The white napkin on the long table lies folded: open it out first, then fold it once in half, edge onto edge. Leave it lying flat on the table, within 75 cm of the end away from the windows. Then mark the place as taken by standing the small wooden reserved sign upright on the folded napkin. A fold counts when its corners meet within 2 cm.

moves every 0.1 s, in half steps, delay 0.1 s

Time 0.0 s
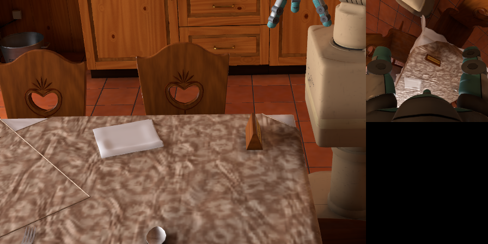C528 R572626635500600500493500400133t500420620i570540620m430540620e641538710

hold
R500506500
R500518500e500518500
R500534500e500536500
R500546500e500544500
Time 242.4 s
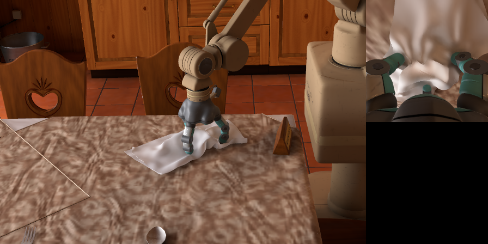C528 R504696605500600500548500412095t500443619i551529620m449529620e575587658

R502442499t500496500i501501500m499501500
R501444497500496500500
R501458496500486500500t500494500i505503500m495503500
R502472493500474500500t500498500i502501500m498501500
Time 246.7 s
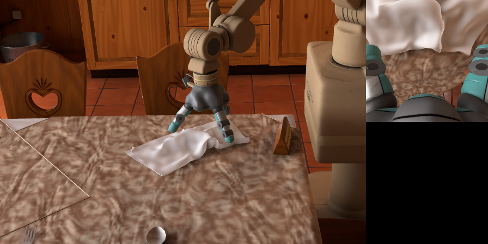C528 R510681589504600494600496500133t500410613i578545613m423545614e581583657

R508502510495498497500t500506504i495497504
R507502508t500505503i495497503m505497503
R504506507497500499500t500506503i494497502m506497502
R502512506497500499500t500506502
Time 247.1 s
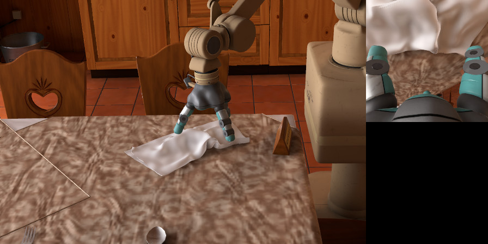C528 R512681591506599491600494500133t500416618i571541618m429541619e581582658

R501516502t500507503i492495504m509495504
R500510500t500502501i499500500m501500500
Rt500501500
hold
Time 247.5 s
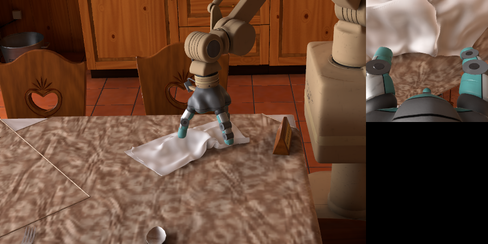C528 R512684591506599490600494500132t500422620i566538621m435538621e581582658

Rm498501499
R500504500
R500516500
R500530500
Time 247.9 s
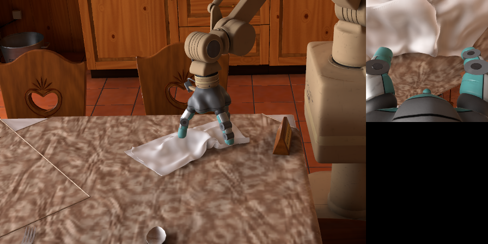C528 R512685591506599490600494500133t500422620i567539619m433539620e580583657

R500538500
R500538500
R503530501
R503522501
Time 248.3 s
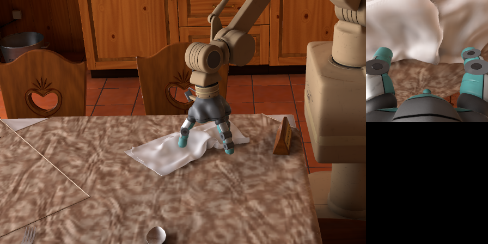C528 R512692591506599490600494500133t500422620i567539619m433539620e578586656

R500516500
R500514500
R500514500
R500510500t500498500i502501500m498501500
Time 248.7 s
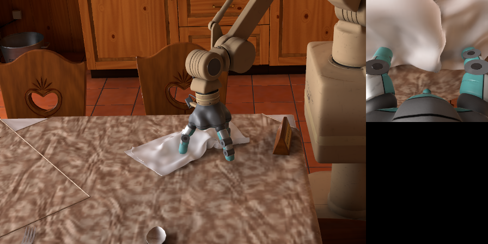C528 R512696591506599490600494500133t500422620i567539619m433539620e577588655

R500506500t500495498i505503498m495503498
R501504497t500498500i502501500m499501500
R501504497500500500500t500495498i504502498m497502498
R503504497t500498500i501500500m500500501
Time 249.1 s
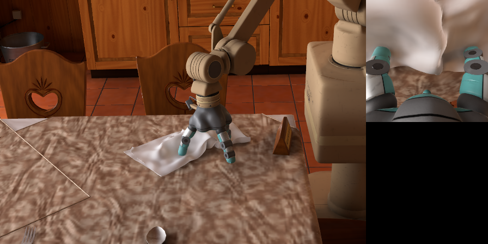C528 R512697591506599490600494500133t500419619i571541618m429541619e577589654

R503506497500500500500t500495498i503502498m497502498
R501506497i503502498
R501506497500500500500t500493496i506503496m495503497
R501508497t500500499i501500500m500500499
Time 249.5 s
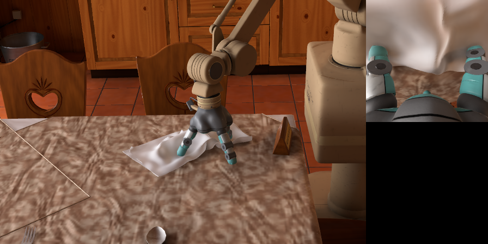C528 R512698590505599491600495500133t500414616i574543616m427542617e577590653

R503508497500500500500t500498498i502501498m498501498
R503506495t500504502i496498502m502499501
R503508495t500501501i498499501m498501499
R503508497498500501500t500500499i500500499m497502498
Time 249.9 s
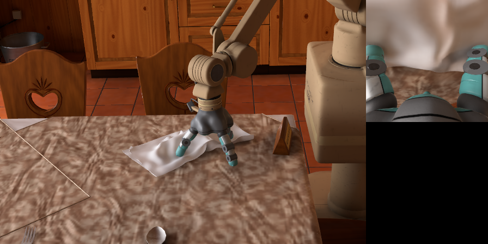C528 R513698590505600492600495500133t500411614i577544615m426543616e577590653

R503510495t500496497i503502496m494503495
R503512495t500501500i500500499m499501499
R503512497t500498499i502501497m497502498
R501512497t500501500i499500498m499501499
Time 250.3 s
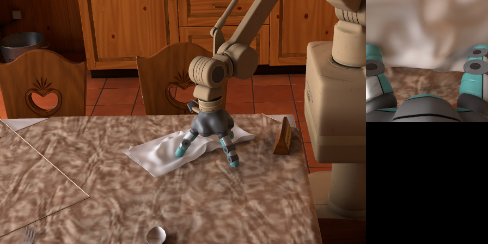C528 R513699589505600493600495501133t500408612i579545613m423545614e577591652

R501514496t500497498i502501495m496502497
R503514495t500494495i504502492m494503494
R503512495497502499500t500491492i507504490m492505492
R501512496t500490490i510506488m492505492
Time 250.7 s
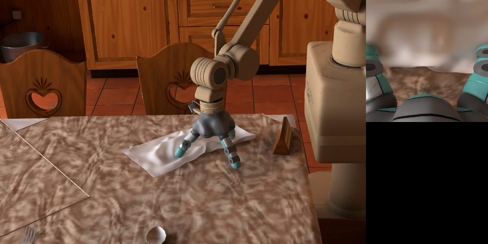C528 R514700589504600493600496501133t500404609i581547609m419547611e577591652

Ri512507486
Rt500498498i511506486
R501500502496500501500t500501501i502501497
Ri499499502
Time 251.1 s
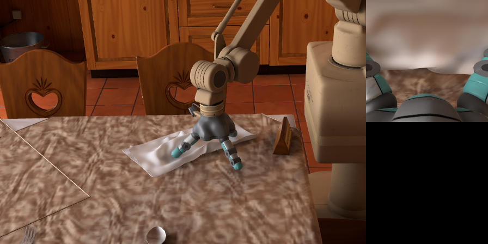C528 R514701588505600493600495500133t500396601i591552600m413550605e577592651

hold
Ri499499502
hold
R500496500
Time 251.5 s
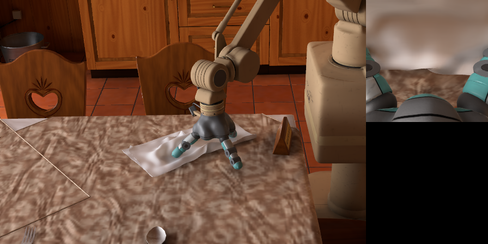C528 R514701588504600492600496500133t500398603i590552601m413550605e577591651

R500478500
R500454500
R500428500
R494420506t500503503i498499502m500500499
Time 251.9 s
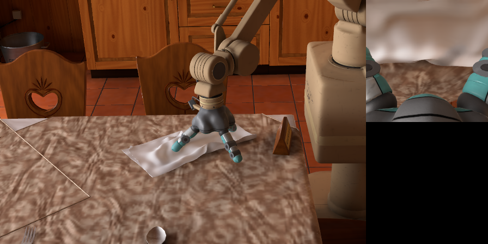C528 R513692588504600492600496500133t500398603i589551602m413550604e579587654

R473430522495500497500t500505505i496498504m502499502
R449446538492500494500t500507507i495497506m504498504
R429462553490500495500t500509507i493496506m505497505
R424472557490500495500t500510508i492495508m505497504
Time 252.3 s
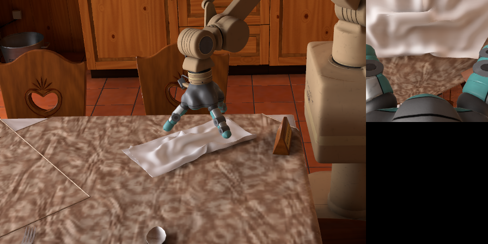C528 R506681593507599488600493500133t500403609i585549607m417548609e579583658

R431480553492500494500t500511507i490494508
R449486538492500496500t500511507i490494508m491505490
R475492521t500510504i490494507
Rt500505503i491495505
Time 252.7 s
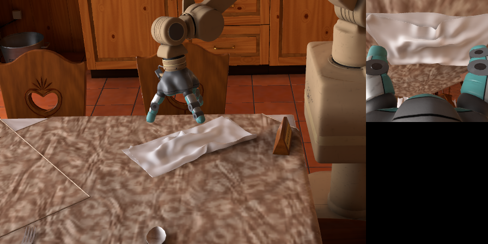C528 R493677603511598482599490501133t500416617i575543616m419547611e573585664

Rt500504501i497498502
Ri497498502
R500500500t500506503i492496504m500500499
Rt500514505i480488506m508495508
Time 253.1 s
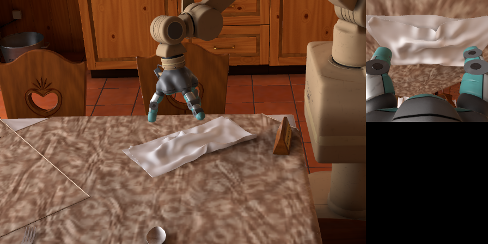C528 R493677603510598482599490501133t500422619i569540619m414550606e572585665

Rt500499500i499500500m498501498
Rt500496498m499500499
Rm501500500
Rm504498504
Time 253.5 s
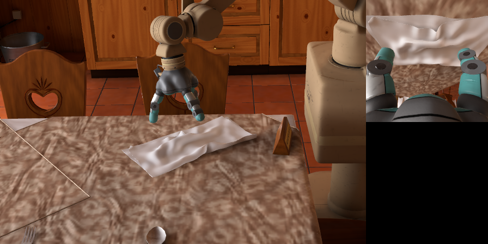C528 R493677603510598482599490501133t500423620i565538621m417548609e572585665

Rm506496505
Rm508495506
Rm510494507
Rm510494506
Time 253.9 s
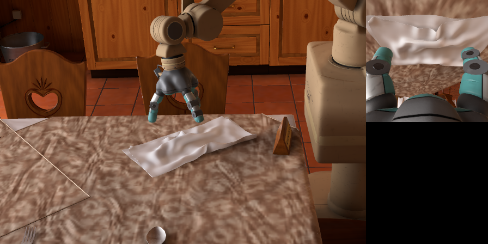C528 R493677603510598482599490501133t500422620i567539620m425544615e572585665

Rt500507502i492495503m506497504
R495524504500502500500t500500499i501500500m499501500
R487562506501504502500t500498499i502501499m500500501
R485578507499506503500m503498501
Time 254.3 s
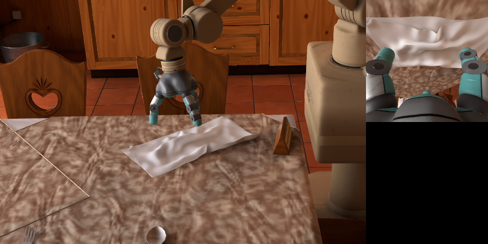C528 R492681604510598482599490500133t500425620i565537621m428542618e572586665

R489568506499506503500t500498500
R495546504
R498528501
R500518500
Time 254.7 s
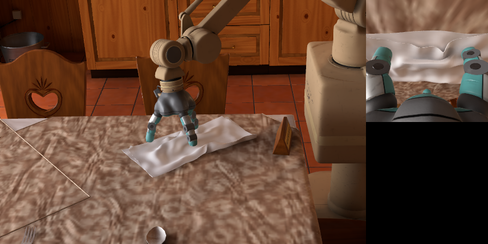C528 R490694604508598481600491497133t500421620i568539620m432539619e567594663

R503516501
R500512500t500496499i504502499m497502499
R499506496t500497499i502501499m498501500
R496506495501500502500t500497499i504502499m497502500
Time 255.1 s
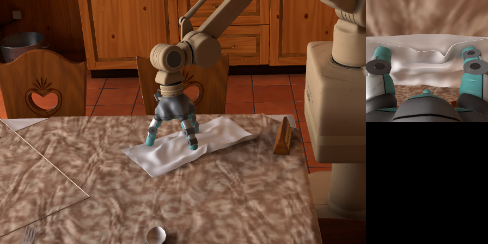C528 R490696604508598482600491497133t500419619i569540619m431540619e566595662

R498506494t500498499i504502498m498501499
R498506494t500498499
R496506495498500501500t500497498i503502498m498501499
R496506493t500498498
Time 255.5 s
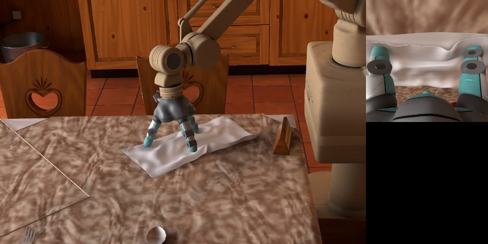C528 R489697603508598484600491497133t500417618i573542618m428541618e566596661

R497508492499500503500t500497498i503502498m498501499
R497508492t500499499i500500499
R497508492501500502500t500499499
R496510493t500498498i500500499m498501498
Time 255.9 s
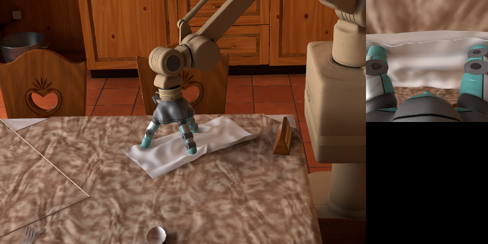C528 R489697602507599485600492496133t500414616i577544615m426543617e566597660

R495510491t500497497
R497510491t500495497i500500499m497502497
R497510492t500495497
R497510492t500499501i495497504m499500500
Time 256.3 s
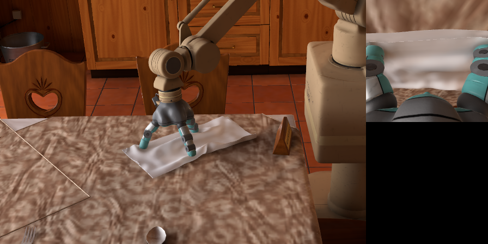C528 R488698601506599486600493496133t500411613i580546611m425544615e565599659

R496510493t500497498i497498502m497502498
R496512493500500500500t500494495i501500500m495503495
R495514491t500490491i504502497m492504493
R497512492t500487488i507504494m491505491
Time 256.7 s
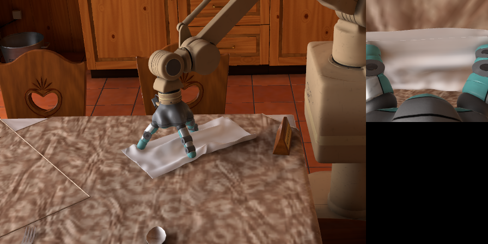C528 R487699600506599487600494496133t500406610i582547609m421546613e565600658

R498510494t500488487i507504492m492505491
Rt500494494i506503493
Rt500500499
R500500500t500501501i502501497
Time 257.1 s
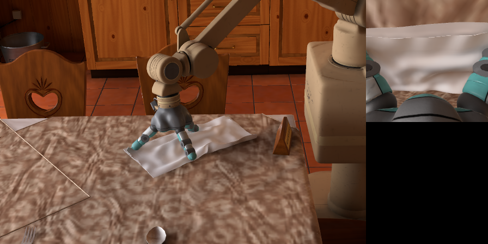C528 R487700599507599487600493496133t500396601i590552601m414550606e564602658

hold
Ri500500501
Ri499499501
R500490500i499499502
R500472500
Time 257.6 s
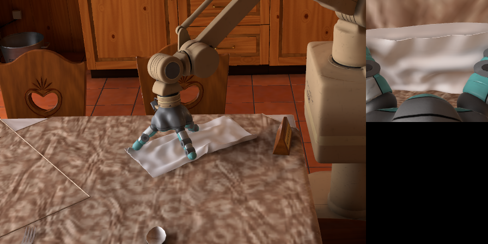C528 R487700599506599486600494496133t500398603i589552602m414550606e564601658

R500448500
R502428499t500501501m497502496
R499436498498506501500t500504504i497498503m500500499
R496462495498516501500t500504504i496498504m501499501
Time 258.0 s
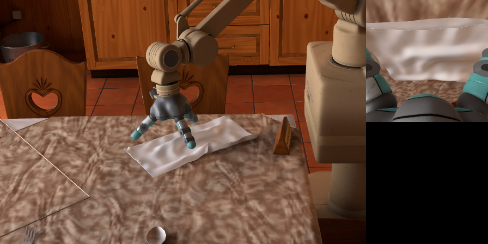C528 R487690599506599486600493496133t500398603i589551602m414550606e567596659

R490482491497524499500t500505505i494497506m504498504
R487488487497530499500t500505505i495497505m505497505
R484492484497532499500t500507506i494496506
R482496483496532499500t500509507
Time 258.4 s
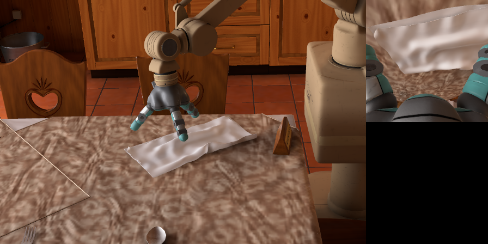C528 R485684596504599483597493477133t500404609i583548609m419547611e568595660

R482498483496530501500t500510507i494496506m491505490
R484500482498530501500t500510506i492496506m490506489
R486500484498526501500i490494507
R487502487498522501500t500507503i490494505
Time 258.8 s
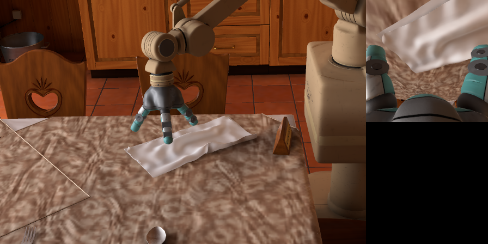C528 R481684592500598481589492456133t500415617i576544615m415549607e567598658

R491500492498514501500i496498503
Rt500504501i497499502
Rt500504502i494497503m500500501
Rt500512505i482489506m508496508
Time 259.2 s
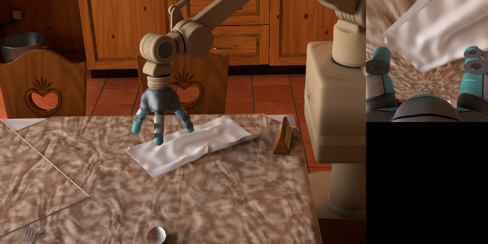C528 R479684591498598480585491448133t500421619i571541619m412551604e566599658

Rt500501500i499499500m501499501
Rt500498498m502499502
Rm503498503
Rt500497499m507496506
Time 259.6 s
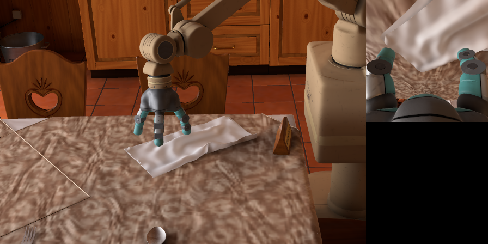C528 R479684591498598480585491448133t500424620i565538621m415549607e566598658

Rm509495508
Rm510494508
Rm510494508
Rt500502501i498499501m504498502
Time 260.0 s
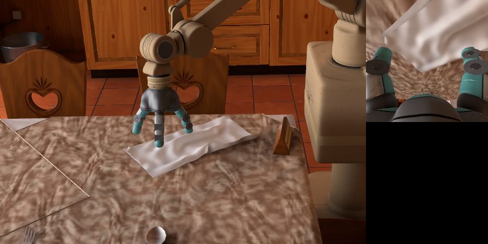C528 R479684591498598480585491449133t500422620i567539620m423545614e566598658

R502504499t500511503i485492504m511494505
R502532499499500498500t500499500i501500500m505497502
R501560497t500497499m504498501
R499552498499498498500m500500499
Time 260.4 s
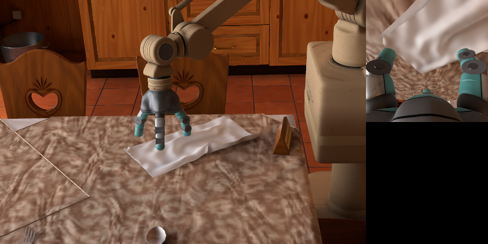C528 R480687591498598480585491449127t500427622i561535622m432539620e566600657

R500528500
R501516502
R500516500t500497500i502501500m498501500
R497510499t500495498i504503498m495503498
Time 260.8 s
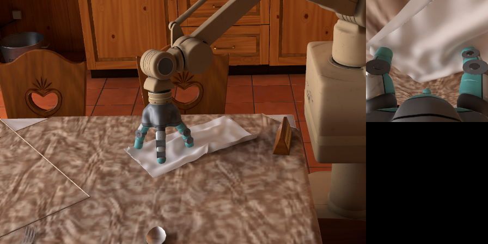C528 R479695590499598480586490449133t500422620i567539620m433539620e564604656

R495506497t500498499i502501499m498501500
R494506496503500501500t500496497i503502497m497502498
R494506496t500497498i502501498m499501499
R494506496t500493496i505503495m496502497
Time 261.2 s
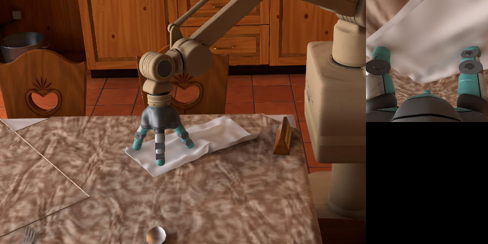C528 R479696590499598482586491449133t500418618i571541619m429541618e563607655

R494506496t500498500i501500499m500500501
R494508496501500502500t500496498i503501496m498501499
R492508496i502501496
R492508496t500494496i504502494m496503497
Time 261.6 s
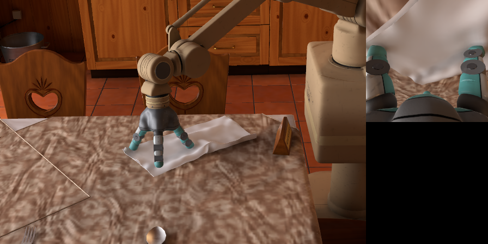C528 R478697589500598482586491449133t500414616i575543617m427542617e562608655

R492508496500500500500t500500499i499499498m501500500
R494508496t500499499i501501498m498501499
R494508496t500503502i499499502m501499501
R494508496t500501500i501501500m498501498
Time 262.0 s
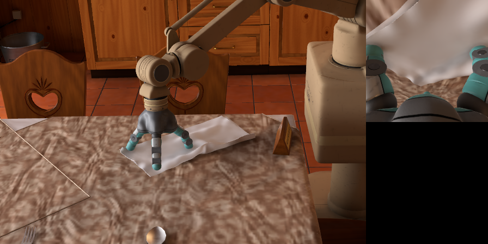C528 R476698588499599484585493449133t500410613i577544612m425543616e562611654

R494510496t500504502i498499503m501499500
R494512496499500498500t500501500i500500501m498501498
R494512496t500503502i498499503m499501499
R494514494t500499500i500500501m496502497
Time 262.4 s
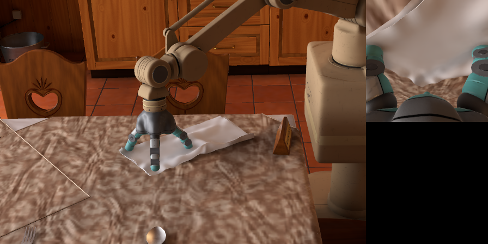C528 R475698588499599485585493448133t500410613i579545612m425543615e561613653

R494516494t500495497i503502498m494503495
R494516494t500491494i506503495m492505493
R494516496t500488490i509505491m490506491
R496514499496500501500t500488487i510506488m491505491
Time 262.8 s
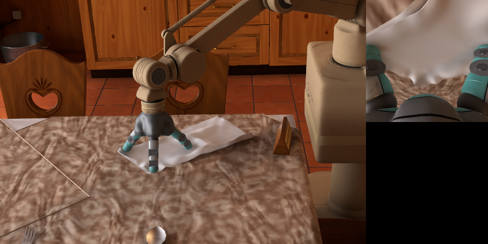C528 R474699587500599486585493448133t500404609i583548609m419547610e560616653

R498510501t500491489i508505489
Rt500495494i506503492
hold
Ri502501498
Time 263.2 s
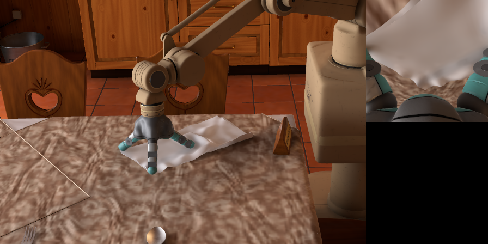C528 R474701587499599485585493448133t500396601i591552600m412551604e560616653

Rt500500501
Rt500501501i501501498
hold
R500490500t500501501i501500499
R502476499i500500499
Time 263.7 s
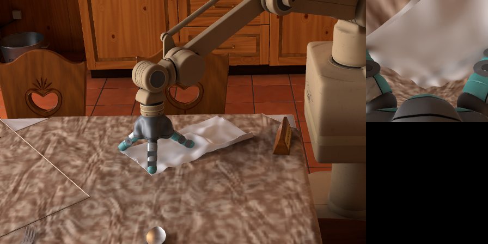C528 R474700587499599485585493448133t500398603i590552601m411551603e561616653

R504458501502500499500i499500501
R507438502508502497500
R521424506512504498500
R537416511515506499500
